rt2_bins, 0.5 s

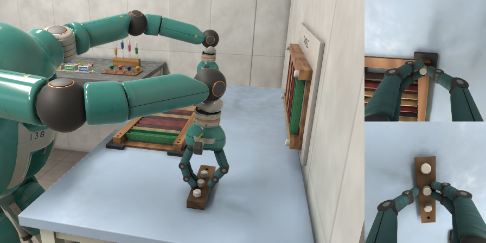R 610 -83 38, -3 0 -100, -100 1 3, 24, tips 0 -21 146, 12 20 147, -12 20 147. L 502 596 47, -3 -1 -100, 100 0 -3, 5, tips 0 11 143, 12 -10 145, -12 -11 145. Base. Camera 724 -796 458, -21 91 -35, 97 23 1

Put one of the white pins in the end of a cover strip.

0 128 128 128 128 128 128 207 128 128 128 128 128 128 128 128 128 127 128 138 128 117 128 234 128 145 136 128 114 134 128 113 134 128 128 128
